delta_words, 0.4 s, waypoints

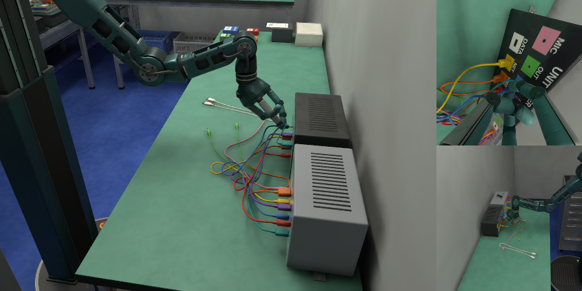R 172 534 913, 65 70 -31, 63 -72 -30, 19, tips 0 29 106, 7 4 153, -15 8 156. Base. Camera 1488, -1 56 83, 100 1 0

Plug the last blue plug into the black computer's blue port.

R right 4 away 1 tipaway 0 close 15t500500500i489494493m518490490 B500500500
